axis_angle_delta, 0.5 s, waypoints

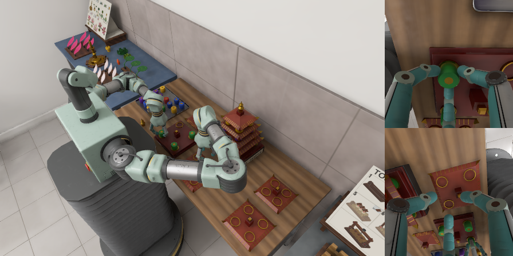R 378 -250 190, 0 0 -100, -71 71 0, 45, tips 0 -31 147, 27 15 147, -27 15 147. L 351 110 55, 0 1 -100, 86 50 0, 34, tips 0 25 146, 21 -12 146, -21 -12 146. Base. Camera -65 -787 1118, 39 56 -73, 78 -63 -6

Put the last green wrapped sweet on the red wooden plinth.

right position: 0.0 0.0 0.0; rotation: -1.00 -0.01 0.03 0.1; gripper: 4.6; thumb: 0.0 0.0 0.0; index: 0.0 0.0 0.0; middle: 0.0 0.0 0.0
left position: 2.5 3.1 3.0; rotation: -0.57 -0.82 -0.11 0.8; gripper: 3.7; thumb: 0.0 0.0 0.0; index: 0.2 -0.1 0.0; middle: -0.2 -0.2 0.0
base: 0.0 0.0 0.0
